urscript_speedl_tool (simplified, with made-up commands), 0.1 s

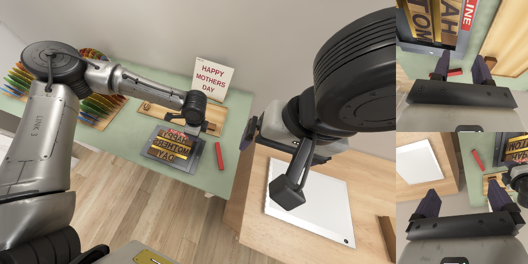R 146 249 94, 0 100 0, -93 0 36, 94. L -11 492 259, 0 100 0, 34 0 94, 45. Camera 567, 0 88 47, 100 0 0

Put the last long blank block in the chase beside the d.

right: speedl(in_tool([0.000, 0.000, 0.000, 0.00, 0.00, 0.00]), a=5)
right: rq_move(0)
left: speedl(in_tool([-0.094, 0.204, 0.006, -0.03, 0.04, -0.09]), a=5)
left: rq_move(132)
